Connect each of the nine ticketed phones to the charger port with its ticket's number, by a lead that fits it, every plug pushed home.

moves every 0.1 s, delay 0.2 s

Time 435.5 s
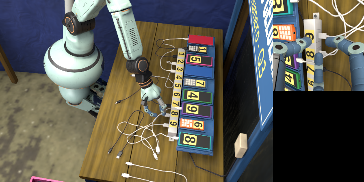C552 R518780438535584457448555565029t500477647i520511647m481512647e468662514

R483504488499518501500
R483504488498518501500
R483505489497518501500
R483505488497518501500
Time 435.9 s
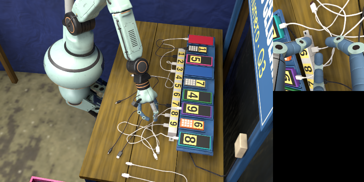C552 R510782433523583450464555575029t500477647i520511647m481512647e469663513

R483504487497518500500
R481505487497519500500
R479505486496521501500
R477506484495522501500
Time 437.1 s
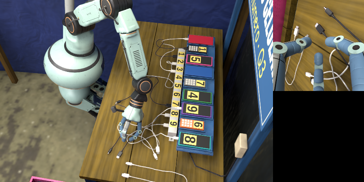C552 R480792412467572439534570564029t500477647i520511647m481512647e477679497

hold
hold
hold
hold
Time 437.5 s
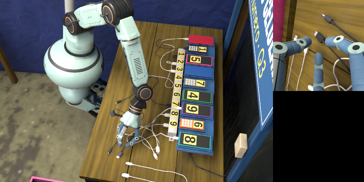C552 R478794410463571440537570561029t500477647i520511647m481512647e477681495

R499506494
R497512488500501500500
R497514486500502500500
R498514488
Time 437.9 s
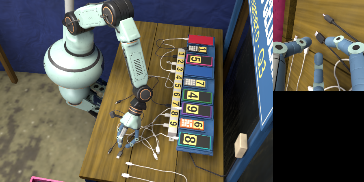C552 R478797407463571440537570560029t500477647i520511647m481512647e478684493

R497513491500501500500
R496511493
R497508494
R497506496
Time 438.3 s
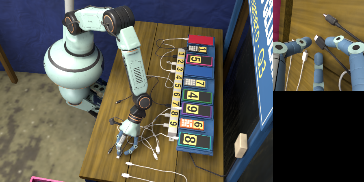C552 R476802403462571441538570560029t500477647i520511647m481511647e478689488

Rm498502501
Ri501503501
Ri502504502m498504502
Ri502505502m497505502
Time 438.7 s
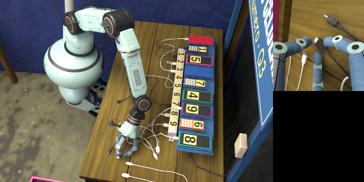C552 R476803402462571441538571560026t500477647i518508645m482508646e478690488

Rt500506500i497501502m503501502
Rt500504500i499502501m501502501
Rt500505498i495499498m506499498
Rt500507497i491497496m510497496
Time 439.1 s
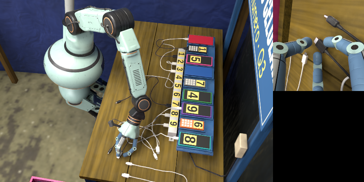C552 R476803402462571441538571560021t500481647i517507646m483507646e478690488

hold
Rt500504499i493498498m507498498
hold
hold
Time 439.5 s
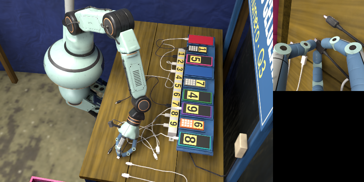C552 R476804402462571441538570560012t500488644i514505645m486505645e478691487

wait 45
R500501500
hold
hold
hold
R500501499
hold
hold
R500494502500499500500
R501485505500498499500t500504498i489497495m511497495
R502476509502495498500t500508496i483494491m516494491
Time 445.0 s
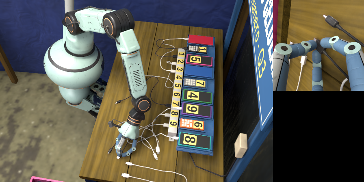C552 R476802403463571440538570560012t500488644i514505645m486504645e478690488

R503470514504491498500m517494491
R506466522506486497500
R510466530508482497500
R512473535509480497500
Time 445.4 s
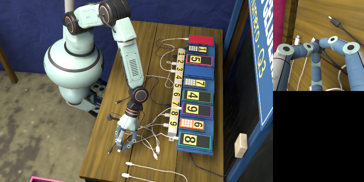C552 R478789410476576440529565570006t500494641i514503644m487502644e473676496

R513482536509479497500
R513490534508480497500
R512495531506481498500
R511497529505481498500
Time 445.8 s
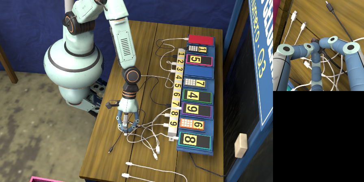C552 R485782426497583445508555583006t500494641i514502644m487502644e466663509

R510498528504482498500
R510499527504483497500
R510500527504483497500m517497491
R509501526502483497500
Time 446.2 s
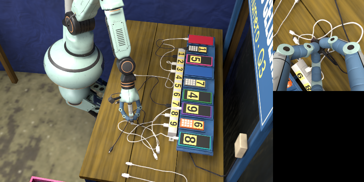C552 R490781438514586451487551585006t500494641i514502644m487502644e462658516

R509502525501484497500
R509503526500484496500i483497491
R510503528499482496500
R512504531499480496500
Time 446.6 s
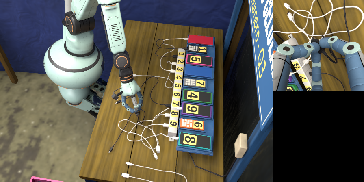C552 R495781449529585457468551580006t500494641i514502644m487502644e460655520

R513506534499479496500t500501499
R515509537498477496500m517498491
R516512540497476495500
R520517540496475494500
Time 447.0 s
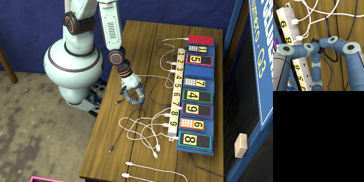C552 R501783462544583465450555567006t500493641i514502644m487502644e460654522

R524521538495475494500m517498492
R530525531494475494500
R535525522493477493500
R536522512492481493500
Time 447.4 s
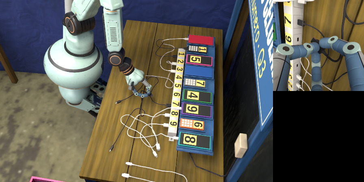C552 R512791478561576478435564540006t500493641i514502644m487502644e468661516

R534518505492486493500
R528513501494490494500
R521509499497494496500
R513505499499497498500
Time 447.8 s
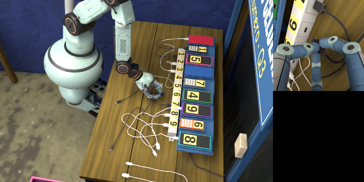C552 R528799482572567485435574516006t500493641i514502644m487502644e479672509

hold
Rm517498491
hold
hold
R502500499500499501500
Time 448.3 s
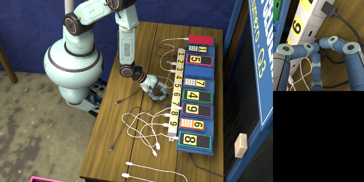C552 R530800481573567486435575515006t500493641i514502644m487502644e481674508

R504500498499497503500
R504499497499496503500
R504499497500497503500t500501500
R503500497500498503500
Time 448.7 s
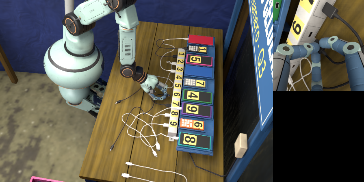C552 R531800481572568488433573512006t500493641i514502644m487502644e480673509

R503500498500498503500i482498492
hold
hold
R502502501497502497500i482498491
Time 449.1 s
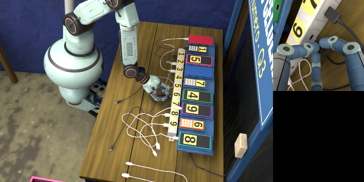C552 R532800480569571490429570510006t500493641i514503644m487502644e480672509

R503503502494504494500
R503503502495503496500
R503501500
R503500499
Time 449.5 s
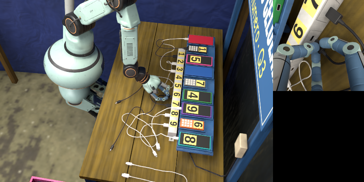C552 R534801480572567484433574509006t500493641i513503644m487502644e483674510

R503500499
Ri482497491
hold
hold
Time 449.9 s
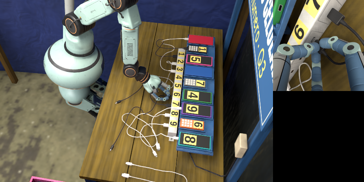C552 R534801480572567483434574509006t500494641i513503644m487502644e483675510

R500500500
R498500500
hold
R500500499m518498491
R502500499
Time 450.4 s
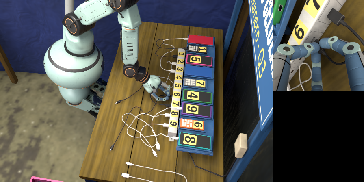C552 R534801480573567483434574509006t500494641i513503644m486502644e483675510

hold
R502500500
hold
hold
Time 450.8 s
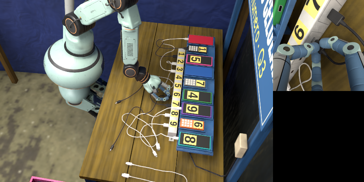C552 R534801480572567483434574509006t500494641i513503644m487502644e483675510

R503500499t500502498i480496488m520497489
R504500499t500504498i478495487m522496488
R505500499
R506500499i478495487m523495487
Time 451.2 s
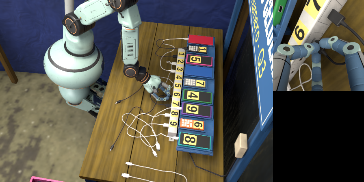C552 R535801480572567483433574509005t500495640i513503644m487502644e483675510

R507501499
R508501499t500502499
R509501499i477494487
R510501499m522494487
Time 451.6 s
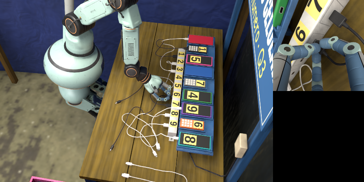C552 R536801480572567483433574509005t500496640i513503644m487503644e483675510

hold
R506501499
Rt500501499
hold
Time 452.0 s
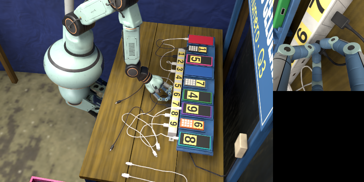C552 R537801480572567483433574509005t500496640i513504644m487503644e484675510

Rt500501500i483494491m516494491
R503500500i494498497m506498497
R500500501t500499500i501501500m499501500
R499500501
R499500501
R498498501t500499500
R495495501t500495501i502502500m497502500
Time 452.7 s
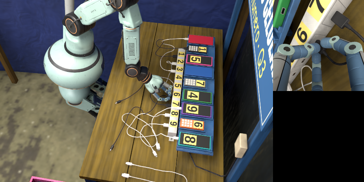C552 R536800480572567483434574509008t500495640i515504644m485504644e483674510

R490489501501502500500i503502500
R486483500502505500500
R480478496505509502500t500494503i501503501m498503501
R474474490508513503500t500491504i501503502m499504502
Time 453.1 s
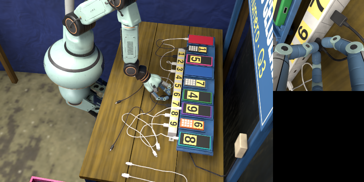C552 R533797480572567482434574511014t500490641i517506644m483505644e480670512

R470472484510517504500t500490504i501504502m499504502
R467474479511520506500t500493503m499504501
R467478475511523506500t500496502m499502501
R469483474510524507500t500497501i501501500
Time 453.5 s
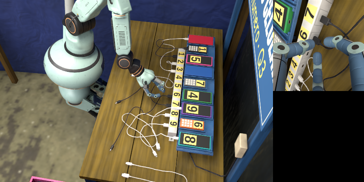C552 R521786475564573476436568534024t500481645i519510646m481509646e467658520

R472487474508524507500
R474490475505523506500m500501500
R477493477504521506500
R479495478503521506500
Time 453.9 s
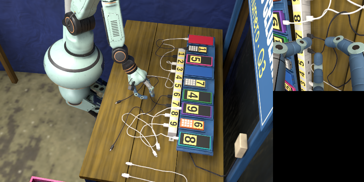C552 R505779463546582466450556566029t500477646i520511646m480511647e459653525

R481497480501520505500
R482498481500518505500
R483499481500517504500
R483500482499517504500
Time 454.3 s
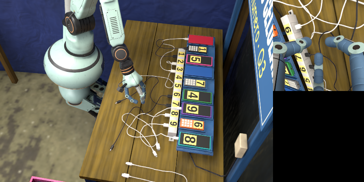C552 R497777455530586458466551579029t500477646i520511646m481512647e458652526

R483501481499518504500
R483502481497518504500
R483503480495518503500
R483504478494518503500
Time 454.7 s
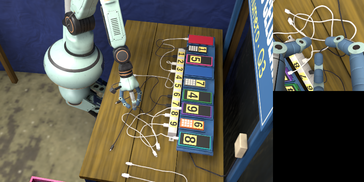C552 R489778446514587452485550586029t500477646i520511646m481512647e460654523

R482507476494519503500
R481511474493520503500
R480516471491520503500
R479520470490520503500
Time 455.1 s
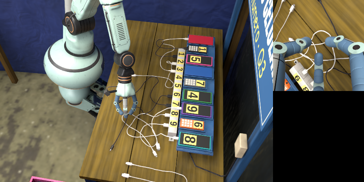C552 R479781435492582443509558581029t500477646i520511646m481512647e464658516

R482523472490517502500
R487523476491513501500
R491521481494509501500
R494516487497505501500
